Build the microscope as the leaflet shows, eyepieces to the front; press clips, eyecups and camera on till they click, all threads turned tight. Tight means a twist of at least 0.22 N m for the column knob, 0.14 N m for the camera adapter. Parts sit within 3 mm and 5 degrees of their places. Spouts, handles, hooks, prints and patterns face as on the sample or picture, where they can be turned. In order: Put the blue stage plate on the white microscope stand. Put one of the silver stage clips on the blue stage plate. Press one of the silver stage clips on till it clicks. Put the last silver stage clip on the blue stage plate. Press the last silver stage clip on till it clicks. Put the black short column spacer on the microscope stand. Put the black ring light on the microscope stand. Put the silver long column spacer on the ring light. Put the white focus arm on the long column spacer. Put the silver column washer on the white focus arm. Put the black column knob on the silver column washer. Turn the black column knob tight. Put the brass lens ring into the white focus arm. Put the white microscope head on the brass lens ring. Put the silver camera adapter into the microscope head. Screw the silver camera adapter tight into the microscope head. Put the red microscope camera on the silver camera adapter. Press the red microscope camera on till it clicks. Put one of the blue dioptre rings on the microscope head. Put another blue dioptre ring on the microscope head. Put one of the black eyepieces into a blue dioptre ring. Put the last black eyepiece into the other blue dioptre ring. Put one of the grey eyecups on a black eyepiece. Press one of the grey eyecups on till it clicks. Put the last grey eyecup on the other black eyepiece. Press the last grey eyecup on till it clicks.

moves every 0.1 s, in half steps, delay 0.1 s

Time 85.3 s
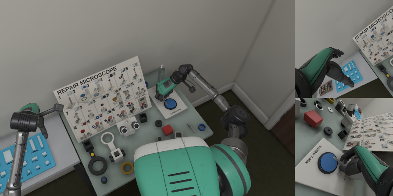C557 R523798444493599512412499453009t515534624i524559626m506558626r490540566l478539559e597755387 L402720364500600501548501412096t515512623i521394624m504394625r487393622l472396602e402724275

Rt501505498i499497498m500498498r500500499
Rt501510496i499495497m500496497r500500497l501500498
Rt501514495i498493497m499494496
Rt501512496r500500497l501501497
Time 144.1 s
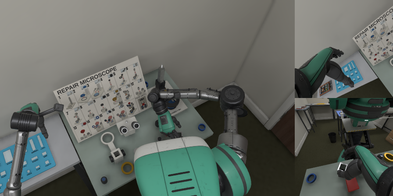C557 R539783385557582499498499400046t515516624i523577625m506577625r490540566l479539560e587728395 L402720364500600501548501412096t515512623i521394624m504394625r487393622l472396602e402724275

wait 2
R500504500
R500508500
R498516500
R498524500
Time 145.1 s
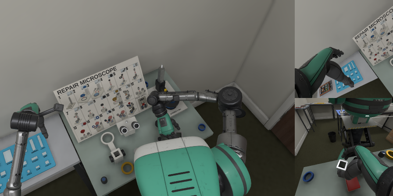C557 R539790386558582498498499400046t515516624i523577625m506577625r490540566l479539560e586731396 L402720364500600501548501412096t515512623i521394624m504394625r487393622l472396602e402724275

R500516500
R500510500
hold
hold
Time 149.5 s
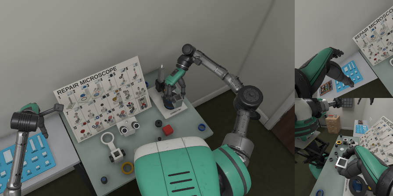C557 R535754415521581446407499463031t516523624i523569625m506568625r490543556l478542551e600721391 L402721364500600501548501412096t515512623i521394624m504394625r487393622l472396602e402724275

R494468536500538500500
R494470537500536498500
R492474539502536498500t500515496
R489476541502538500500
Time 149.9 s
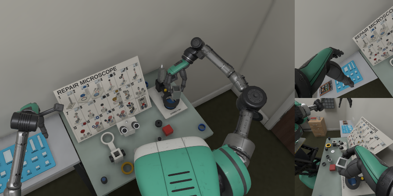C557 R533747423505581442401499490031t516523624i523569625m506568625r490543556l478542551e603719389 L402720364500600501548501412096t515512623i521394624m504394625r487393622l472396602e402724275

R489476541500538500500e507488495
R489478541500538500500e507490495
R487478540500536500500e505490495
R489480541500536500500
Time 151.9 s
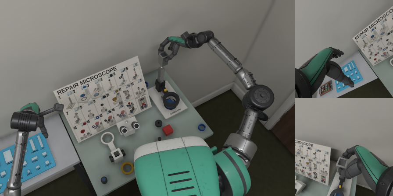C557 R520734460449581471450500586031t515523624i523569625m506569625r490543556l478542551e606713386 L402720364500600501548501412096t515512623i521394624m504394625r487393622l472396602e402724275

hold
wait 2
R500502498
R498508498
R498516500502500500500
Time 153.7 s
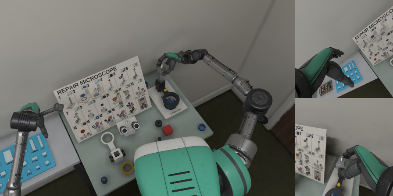C557 R519762460450582472449499586031t515522624i523569625m506568625r490543556l478542551e608721387 L402720364500600501548501412096t515512623i521394624m504394625r487393622l472396602e402723275

R500532500
R500518500
R500508498
R500502498
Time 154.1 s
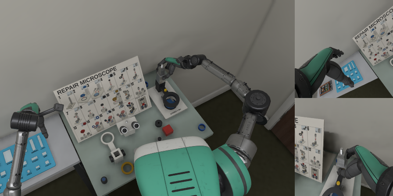C557 R519770460450582472450499586031t515522624i523569625m506568625r490543556l478542551e608723387 L402721364500600501548501412096t515512623i521394624m504394625r487393622l472396602e402723275

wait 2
Rt500508499i500497500m500495499
Rt500501500i500500501m500499500
Rt500499500i500501500m500501500
Rt500499500i500502500m500502500
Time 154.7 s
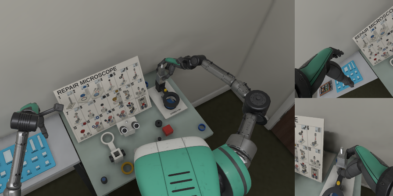C557 R519770460450582472450499586032t515522624i523569626m506569626r490543556l478542551e608724387 L402720364500600501548501412096t515512623i521394624m504394625r487393622l472396602e402723275

Rt500498499i500502499m500502499
Rt500497500i500503500m500503500
Rt500495500i500505500m500507500r500498504l500499503
Rt500497500i500505500
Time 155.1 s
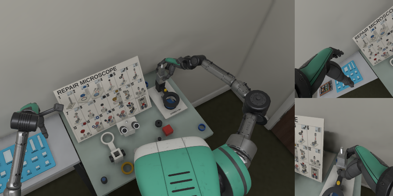C557 R519770460450582472450499586039t515519624i523572625m507572625r490543556l478542551e608724387 L402720364500600501548501412096t515512623i521394624m504394625r487393622l472396602e402723275

Rr500498507l501498506
Rl500499503
Rl500500503
Rr500500502l500500502
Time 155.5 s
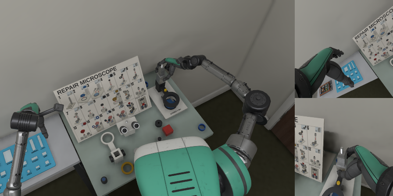C557 R519770460450582472450499586046t515516624i523577625m507578626r490541563l478540556e608724387 L402720364500600501548501412096t515512623i521394624m504394625r487393622l472396602e402723275

Rr500500502
hold
Rr500500502l500500501
R502498500
R504494501
R510486504t500496500i500505500m500504500l501499501
R513476506
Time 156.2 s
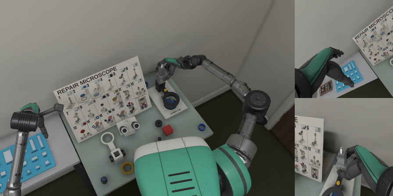C557 R520769460450582472450499586046t515516624i523577625m507578626r490541566l478540559e609724387 L402720364500600501548501412096t515512623i521394624m504394625r487393622l472396602e402723275

R520466511
R530454515500496500500
R539446519502490498500e496482501
R546446518503478496500
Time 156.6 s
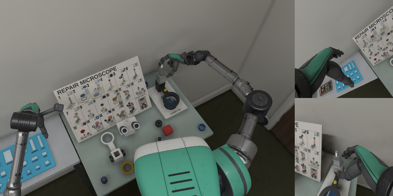C557 R524763462450582471449499586054t515513624i523581625m507581626r490541566l479539560e609722386 L402720364500600501548501412096t515512623i521394624m504394625r487393622l472396602e402723275

R548448516503470494500
R548450514505466495500
R543452509505464495500
R534458502505462497500
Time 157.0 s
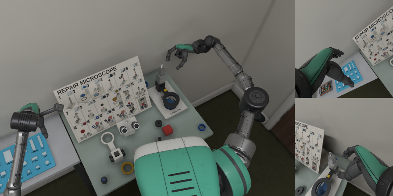C557 R533753465457584466436499576054t515513624i523581625m507582626r490541566l479539560e604719389 L402720364500600501548501412096t515512623i521394624m504394625r487393622l472396602e402724275

R522466489505462497500
R510472477506464499500
R498478465508464499500
R485486455508462499500
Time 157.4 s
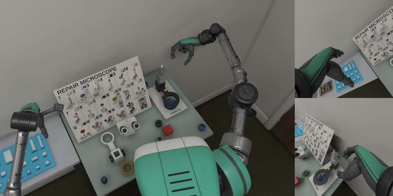C557 R540744464471586459415497553054t515513624i523582625m507582626r490541566l479539560e594717392 L402721364500600501548501412096t515512623i521394624m504394625r487393622l472396602e402724275

R475492445506462501500
R466496438506464503500e520496491
R462498435508466503500
R462498435508464503500
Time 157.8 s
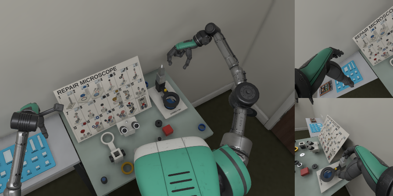C557 R536742452482589458404494528054t515513624i523582625m507582626r490541566l479539560e596717392 L402720364500600501548501412096t515512623i521394624m504394625r487393622l472396602e402723275

R460500435506464503500
R460500435506464503500
R460500433508464503500
R462498433508464503500e498494502
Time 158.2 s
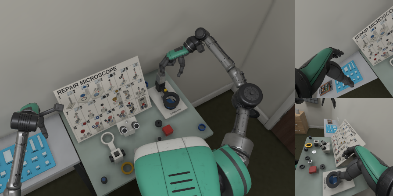C557 R528742439491591459400491501054t515513624i523582625m507582626r490541566l479539560e598717391 L402721364500600501548501412096t515512623i521394624m504394625r487393622l472396602e402723275

R462496433507464505500e493492503
R460498435505464505500e492496501
R460498433506464503500
R460500433508464503500
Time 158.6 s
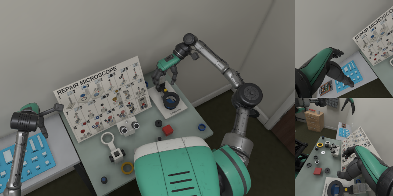C557 R521742426498593463403489477054t515513624i523582625m507582626r490541566l479539560e597716391 L402720364500600501548501412096t515512623i521394624m504394625r487393622l472396602e402723275

R460500433508464503500
R462498433508466503500
R462500433508466503500e477492506
R462498433508464503500e473490506
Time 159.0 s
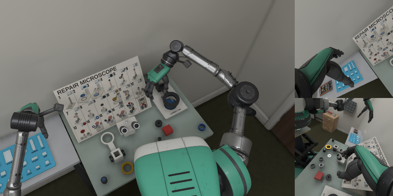C557 R511742410506595470415489449054t515513624i523582625m507582626r490541566l479539560e593716392 L402720364500600501548501412096t515512623i521394624m504394625r487393622l472396602e402723275

R460498433506464503500e466492507
R460498433506464503500e463490506
R462498433508464503500e461492506
R462498433508464503500e457492505
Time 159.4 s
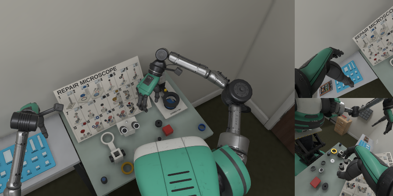C557 R504742398511597476429491430054t515513624i523582625m507582626r490541566l479539560e586714394 L402720364500600501548501412096t515512623i521394624m504394625r487393622l472396602e402723275

R462500433508464503500e457490503
R462500433508464503500e449486502
R462502435506464503500
R462502437505464505500
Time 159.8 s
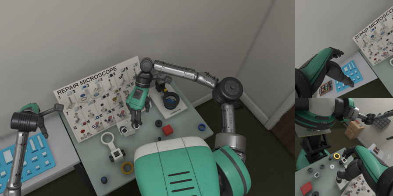C557 R495743382514598487454495411054t515513624i523582625m507582626r490541566l479539560e576711395 L402721364500600501548501412096t515512623i521394624m504394625r487393622l472396602e402724275

R465512442505464505500
R464520449505466505500
R464528458503466507500e444504495
R465538466501464506500e444508493
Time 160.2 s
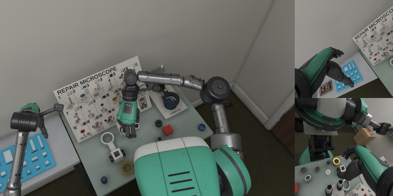C557 R487745370513599495479498402054t515513624i523582625m507582626r490541566l479539560e564711394 L402720364500600501548501412096t515512623i521394624m504394625r487393622l472396602e402724275

R465548476501464506500e444520493
R466556482501464508500e444528493
R468562487499464508500e449526490
R467564491499464508500
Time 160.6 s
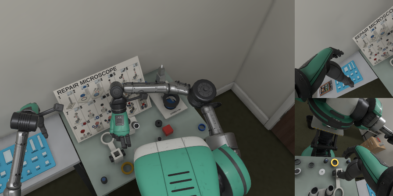C557 R479755364509600499506498400054t515513624i523582625m507582626r490541566l479539560e552715393 L402720364500600501548501412096t515512623i521394624m504394625r487393622l472396602e402724275

R467564491501464508500
R467566491499464508500
R469562491499466508500
R471558491499468506500e455524478
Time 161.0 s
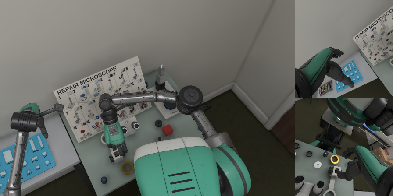C557 R472769362504600499533498405054t515513624i523582625m507582626r490541566l479539560e540722389 L402720364500600501548501412096t515512623i521394624m504394625r487393622l472396602e402723275

R477552492501476504500e464518482
R487546496501486504500e480518489
R494536499500492502500
R500522500
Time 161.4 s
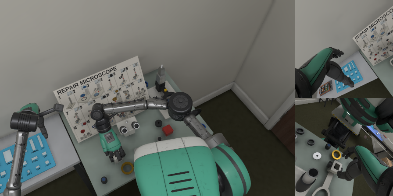C557 R467779361501600500548499412054t515513624i523582625m507582626r490541566l479539560e533727386 L402721364500600501548501412096t515512623i521394624m504394625r487393622l472396602e402724275

R500512500
R500504500
hold
hold
